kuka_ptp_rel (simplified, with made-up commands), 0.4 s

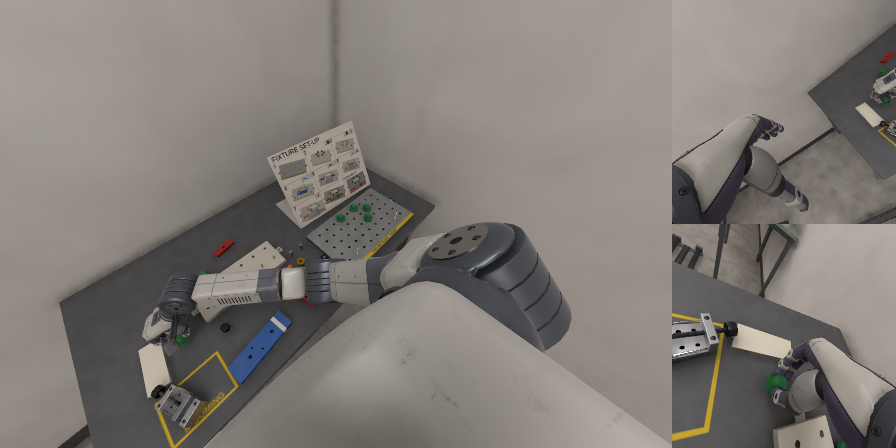R joints 37 -1 -57 70 35 -56 -10, 523 142 49, 0 -1 -100, 49 87 -1, 17, tips 15 29 124, 24 61 125, 6 62 125, -10 41 57, -22 42 52. L joints -33 71 82 117 89 -103 9, 332 511 484, 0 0 -100, -100 0 0, 96, tips 15 12 123, 21 -106 124, 4 -106 125, -13 -107 122, -28 -104 102. Torso joints 875. Base. Head -45 50. Camera 105 -54 722, 45 -45 -77, -71 -71 0

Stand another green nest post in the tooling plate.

R: PTP_REL {A1 0.35, A2 3.20, A3 1.69, A4 9.18, A5 -0.96, A6 -6.54, A7 4.66}
R: GRIP(2.3)
R: SET_ring({ring_x 0.3, ring_y 1.7, ring_z -0.7})
L: PTP_REL {A1 0.02, A2 0.04, A3 0.04, A4 0.12, A5 0.04, A6 -0.05, A7 0.14}
